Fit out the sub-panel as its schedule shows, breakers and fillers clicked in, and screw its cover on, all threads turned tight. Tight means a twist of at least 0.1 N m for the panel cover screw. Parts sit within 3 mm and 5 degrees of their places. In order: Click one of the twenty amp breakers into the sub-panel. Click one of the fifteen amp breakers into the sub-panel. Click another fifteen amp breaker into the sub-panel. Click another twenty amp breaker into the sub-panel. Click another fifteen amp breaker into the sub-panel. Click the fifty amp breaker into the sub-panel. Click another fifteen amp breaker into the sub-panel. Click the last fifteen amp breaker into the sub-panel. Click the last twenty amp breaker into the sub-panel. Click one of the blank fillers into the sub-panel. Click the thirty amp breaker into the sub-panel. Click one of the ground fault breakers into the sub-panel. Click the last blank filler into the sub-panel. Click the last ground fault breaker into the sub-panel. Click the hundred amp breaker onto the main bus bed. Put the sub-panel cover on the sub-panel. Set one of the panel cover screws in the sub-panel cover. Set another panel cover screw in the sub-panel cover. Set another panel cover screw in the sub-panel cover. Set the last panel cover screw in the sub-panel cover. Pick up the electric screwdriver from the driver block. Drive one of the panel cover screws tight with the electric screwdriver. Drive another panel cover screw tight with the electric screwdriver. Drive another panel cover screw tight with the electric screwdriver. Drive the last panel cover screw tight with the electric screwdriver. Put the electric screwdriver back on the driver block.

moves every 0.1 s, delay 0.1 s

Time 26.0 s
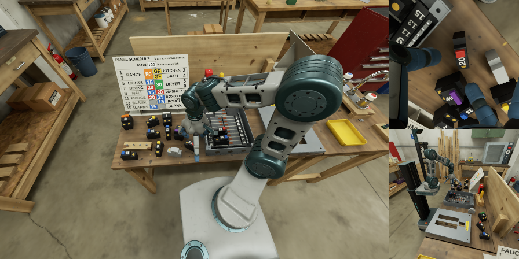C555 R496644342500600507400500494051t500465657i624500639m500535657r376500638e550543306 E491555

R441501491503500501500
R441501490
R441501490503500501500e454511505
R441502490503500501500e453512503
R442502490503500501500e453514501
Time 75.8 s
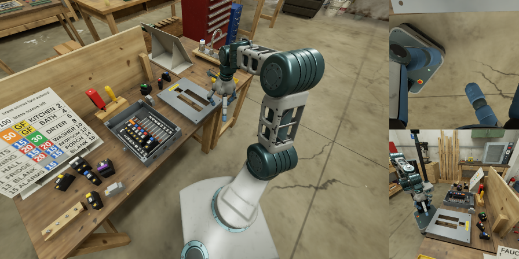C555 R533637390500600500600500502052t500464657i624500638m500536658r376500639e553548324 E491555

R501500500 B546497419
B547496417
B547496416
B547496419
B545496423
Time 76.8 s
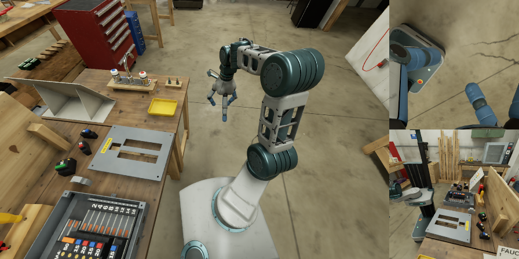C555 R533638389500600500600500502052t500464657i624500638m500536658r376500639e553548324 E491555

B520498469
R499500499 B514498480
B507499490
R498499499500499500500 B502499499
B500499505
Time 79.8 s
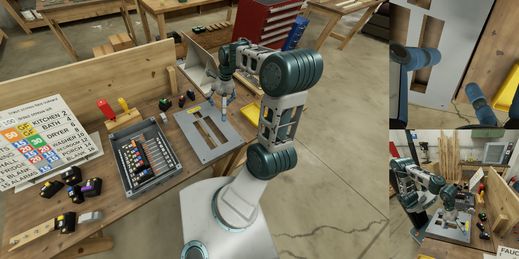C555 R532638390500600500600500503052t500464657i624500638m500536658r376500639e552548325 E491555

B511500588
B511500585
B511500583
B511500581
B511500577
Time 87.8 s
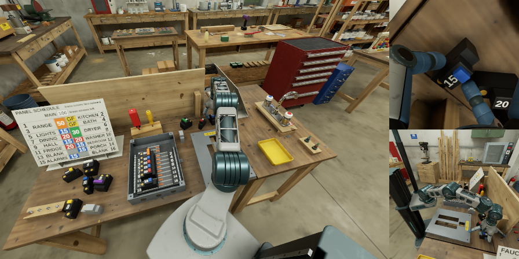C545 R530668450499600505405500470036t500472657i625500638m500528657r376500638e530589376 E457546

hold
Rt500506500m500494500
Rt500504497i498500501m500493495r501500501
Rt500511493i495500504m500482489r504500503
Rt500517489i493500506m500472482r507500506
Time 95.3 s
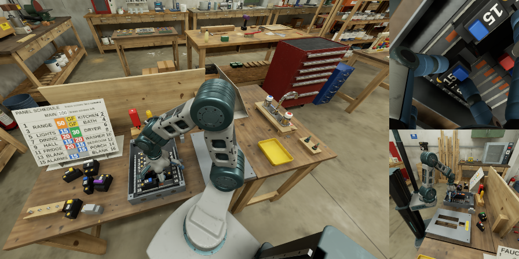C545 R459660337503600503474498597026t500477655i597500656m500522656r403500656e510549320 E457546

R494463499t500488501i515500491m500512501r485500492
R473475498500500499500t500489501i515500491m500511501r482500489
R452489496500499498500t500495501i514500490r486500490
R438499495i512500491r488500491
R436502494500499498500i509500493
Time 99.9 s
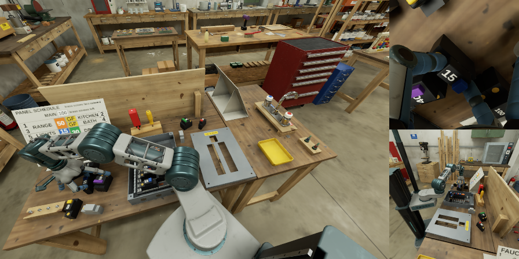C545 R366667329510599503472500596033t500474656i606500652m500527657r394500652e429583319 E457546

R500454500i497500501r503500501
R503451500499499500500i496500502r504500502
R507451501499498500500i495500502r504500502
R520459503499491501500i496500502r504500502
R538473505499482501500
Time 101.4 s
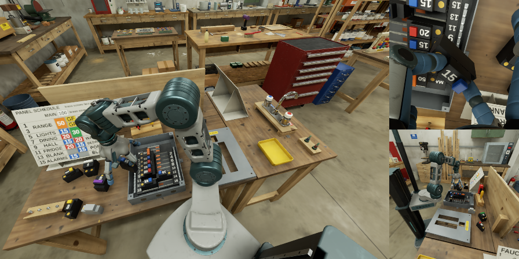C545 R425637338501600507404499528033t500474656i598500656m500527657r402500656e492549322 E457546

R559501509501471499500
R556504509502473499500
R544511506502479499500
R525519503501488499500
R510518502500494499500
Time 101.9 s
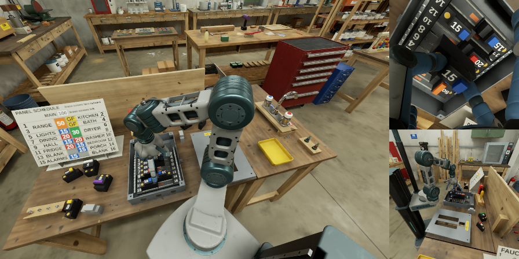C545 R454639342496599510402498479033t500474656i598500656m500527657r402500656e520546318 E457546

R502510501
R501502500
hold
hold
R500510500
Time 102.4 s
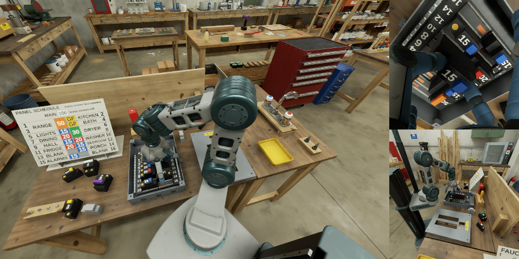C545 R457644343497599510404499473033t500474656i598500656m500527657r402500656e521546318 E457546

R500521500499501500500
R500525501496501499500
R500523502493500499500
R500522502491500498500
R500521501492500498500
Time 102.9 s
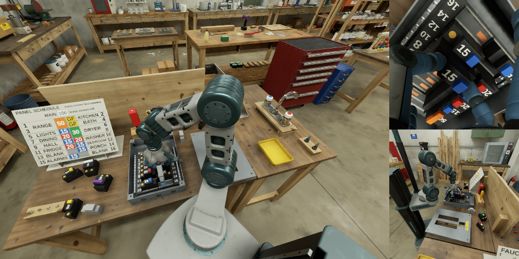C545 R457654343498600505403499474033t500474656i598500656m500527657r402500656e514546320 E457546

R499519500t500517492m500471484
R500515499501500501500
R501508499
hold
hold
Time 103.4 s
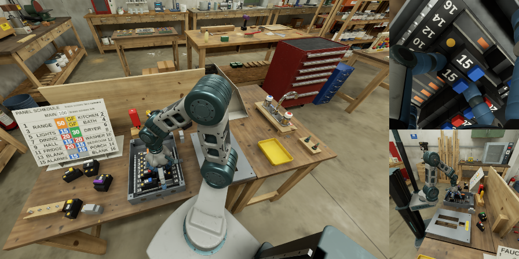C545 R457662343499600499403499474033t500474656i598500656m500526656r402500656e507548324 E457546

hold
R500509500t500521490m500466480e496505503
R500515500t500530483i501500499m500454466r499500499
R500515500t500532481
Rm500454466r500500499
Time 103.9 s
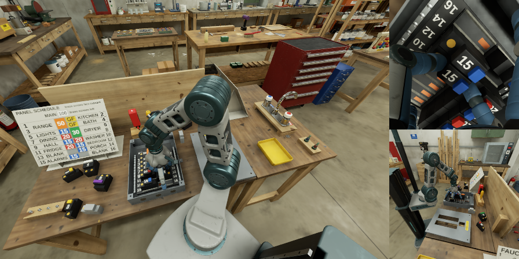C545 R456663343499600500403499474032t500474655i598500656m500526656r402500656e506549324 E457546

Ri499500500m500454466r501500500
hold
hold
R500504500
R500496500
R500495500
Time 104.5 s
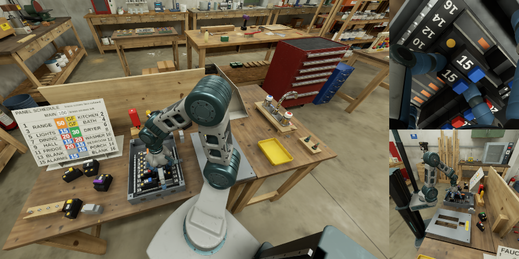C545 R457662343499600500403499474032t500474655i597500655m500526656r402500655e507548324 E457546

R500495500
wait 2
R499498500t500517492m500473486
R499499500t500500499m500500499
R499500500t500498500m500502500
R500498500t500497500m500504500
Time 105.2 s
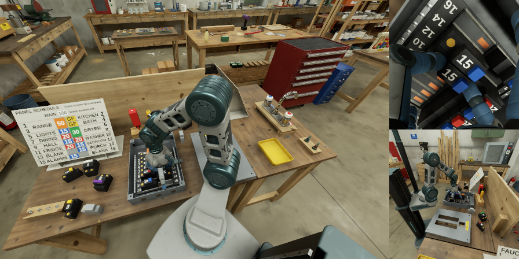C545 R457662343498600499403498474036t500472656i597500655m500527656r402500655e507548323 E457546

R500487500t500497500m500504500
R500474500t500497500i502500499m500504500r498500499
R502465502500499500500i506500497m500503500r494500497
R505464509500497499500t500497501i516500491m500503501r487500493
R515476527500493499500t500497501i515500491m500503501r482500489
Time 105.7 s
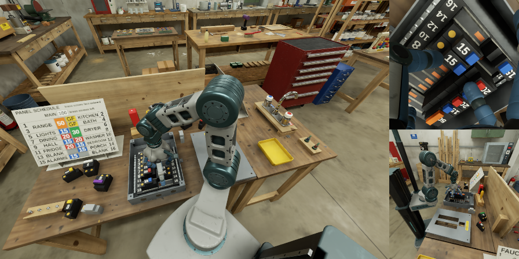C545 R457653343498600500404498474045t500468656i599500654m500532656r401500654e514547321 E457546

R525492545500489499500i517500489
R531501554500487499500i510500493r490500493
R532502556500486500500i507500495m500501500r493500495
R532502556501486500500t500499500i506500496m500501500r494500496
R532502557501486499500i505500496r495500496
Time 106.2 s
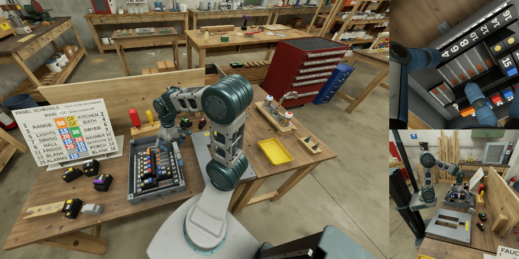C545 R469647365499600499410498456050t500465657i619500642m500535657r382500643e518547324 E457546

R532502557501486499500r497500497
R532502557501486500500
R532503557501486500500r499500499e503514531
R532503557501486499500
R532503557501486499500
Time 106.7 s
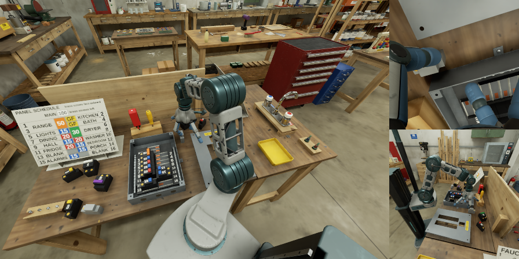C545 R486647394499600498425498434051t500465657i624500638m500535657r376500639e517552338 E457546

R531502557502486500500
R531502557502486500500
R531503556501486500500
R529506553501487499500
R525510548501488499500
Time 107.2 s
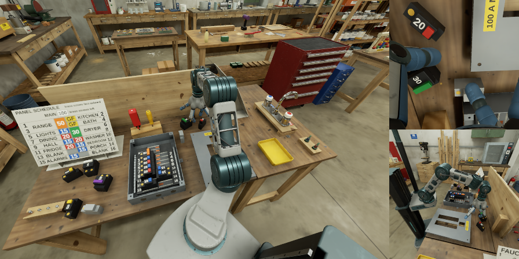C545 R504649427499600499446499416052t500465657i624500638m500535657r376500638e519563357 E457546

R517518533501492500500
R508523518501496500500
R502517506
hold
hold
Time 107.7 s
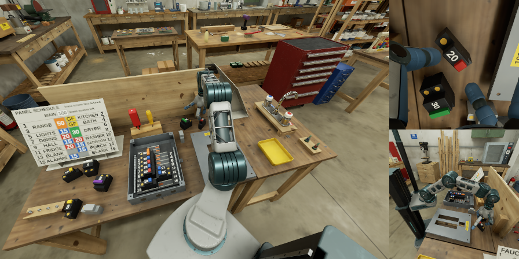C545 R511656439500600499455499411052t500465657i624500638m500535657r376500638e519574369 E457546

R500500500
hold
R501507500500502500500
R503518499500507500500
R504526499500508500500e504509503
R502526499500505500500e503510503
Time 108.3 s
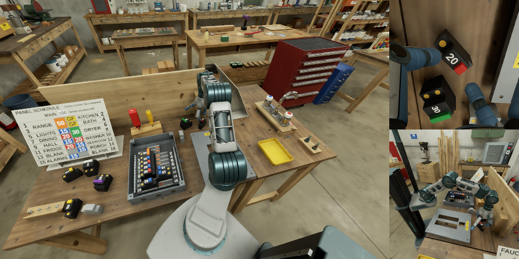C545 R511660439500600500451500413052t500465657i624500638m500535657r376500638e520575370 E457546

R500518499
R500509499
R500502500
hold
hold
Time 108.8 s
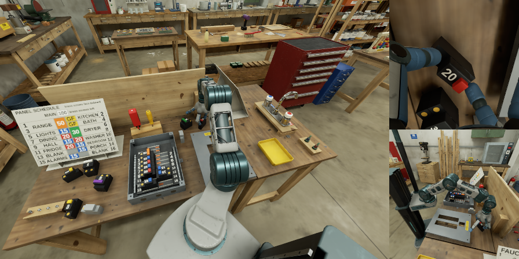C545 R512668438500600500448500415051t500465657i624500638m500535657r376500638e520578371 E457546

Rt500505500m500494500
Rt500511500m500488500
Rt500511500
Rt500502499m500495498
Rt500508496i497500502m500485493r503500502
Rt500515492i494500505m500475487r506500505
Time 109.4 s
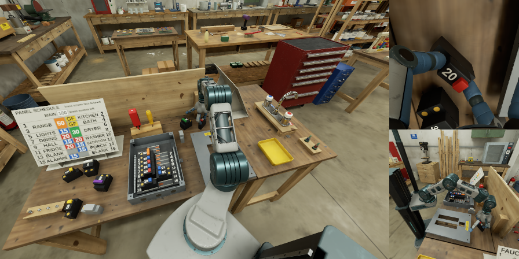C545 R512668438500600500448500415037t500472658i624500638m500528658r376500638e520578371 E457546

Rt500518491i493500506m500472485r507500506
Rt500518491i493500505r507500505
Ri493500505r507500505
Rt500517492i493500505m500472485r507500505
Ri493500505r507500505
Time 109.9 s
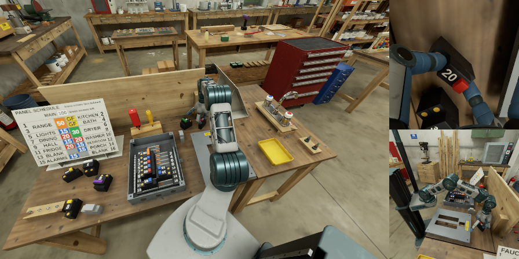C545 R512668438500600500448500415033t500474656i615500646m500526657r385500646e520578371 E457546

Ri493500505r507500505
R500497500i493500504r507500504
R500485500i493500504r507500504
R500470499i493500504r507500504
R498458496501501500500i494500503r507500503
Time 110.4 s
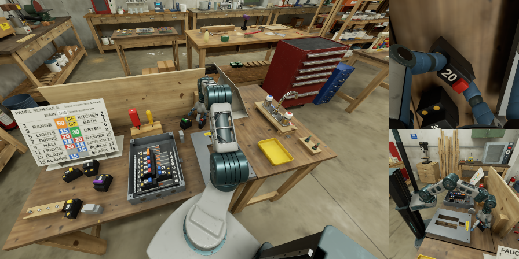C545 R512666438500600500448500415033t500474656i604500652m500526657r396500652e520577370 E457546

R494455491500503500500
R485462477500506500500
R476473462499509500500
R470484452499511500500
R468491448499512500500e497475462
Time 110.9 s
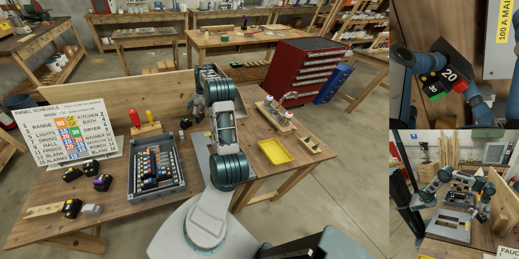C545 R507647431500600501442500418033t500474656i598500655m500526657r403500655e519564359 E457546

R466495447499512500500t500517493i499500500e498479462
R467494446499513500500
R467494447499513500500
R466495447499512500500
R466495447499512500500
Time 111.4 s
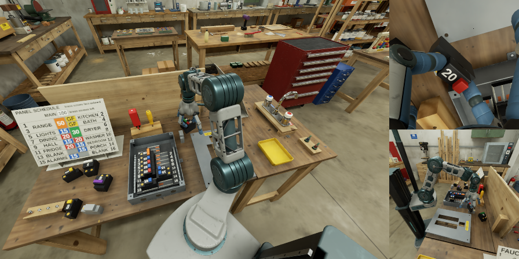C545 R489642402500600501424501435034t500473656i597500656m500526657r403500655e517553340 E457546

R466495447499513500500
R466495447499513500500
R466495447499512500500
R466494446499512501500
R466495447499512501500
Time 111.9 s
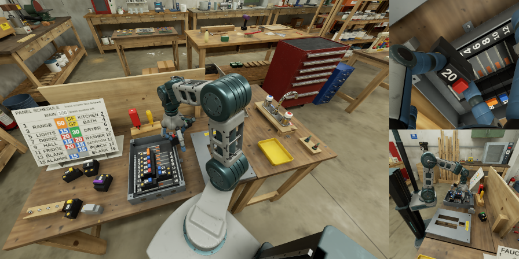C545 R471640374500600501411501454034t500473656i597500655m500526657r403500655e517547325 E457546

R468497449499512500500
R471502454498511500500
R479511468498507500500
R488519483499504500500
R495515493
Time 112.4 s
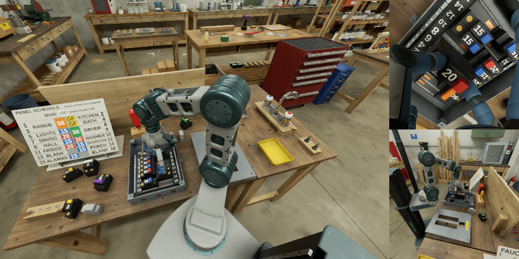C545 R457640351500600500404500472033t500473656i597500655m500526657r403500655e516546320 E457546

hold
hold
hold
R500500501
hold
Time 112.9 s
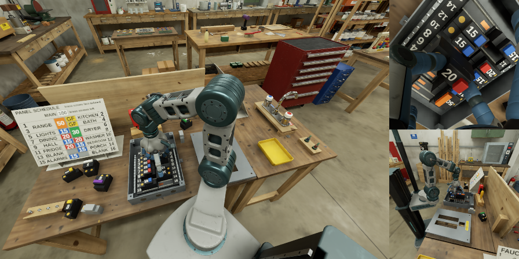C545 R455644349500600500404500473033t500473656i597500655m500526657r403500655e513546321 E457546

R500501500
R500510500
R500521500500500501500
R500527501
R501527501
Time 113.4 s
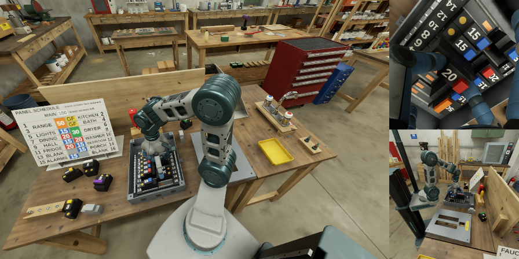C545 R455650349499600500404499473034t500473656i597500655m500526657r403500655e511547322 E457546

R500523500
R500520500
R500517500e493505505
R500514500
R500508500
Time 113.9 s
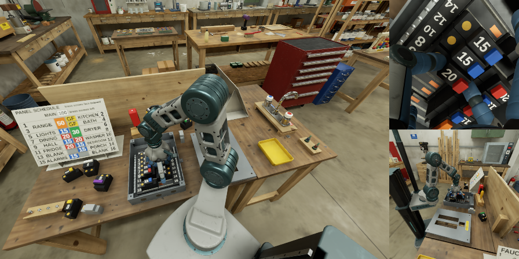C545 R456661349499600500404499473034t500473656i597500655m500526657r403500655e505548325 E457546

hold
hold
R500510500t500521490i501500500m500467480r499500500
R500516500t500530483m500455467
R500517500t500531481m500454465
